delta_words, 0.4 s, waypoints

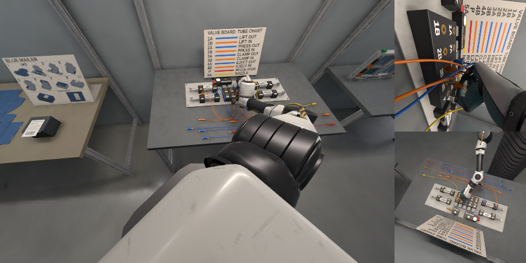R 339 620 685, 69 64 33, -43 0 90, 2, tips 17 34 107, 18 57 108, 7 45 63, -10 43 56, -22 42 50. Base. Head -45 60. Camera 695, 0 87 50, 100 0 0

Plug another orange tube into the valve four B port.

R left 4 down 7 near 6 close 2t501507497i501494497m500500500r500500500l500500500 B500500500
